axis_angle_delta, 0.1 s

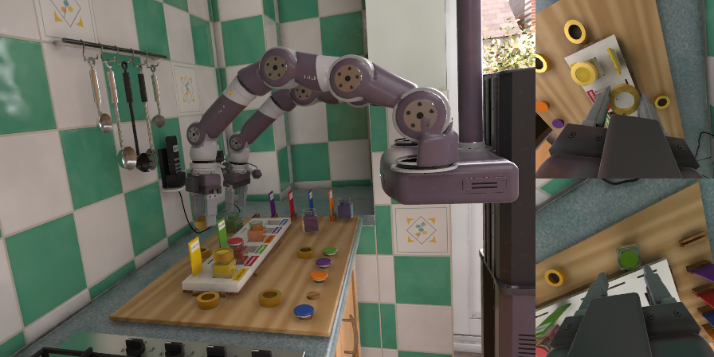R 650 -190 120, 19 -4 -98, -24 -97 -1, 64. L 604 140 167, 7 9 -99, 84 -54 1, 50. Base. Camera 122 1064 443, 30 -94 -18, -95 -29 -10

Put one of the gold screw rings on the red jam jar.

right position: 1.6 -1.8 -0.4; rotation: -0.30 0.00 -0.95 1.8
left position: -2.9 -1.2 -0.6; rotation: 0.05 0.04 1.00 24.5; gripper: 4.0
base: 0.0 0.0 0.0
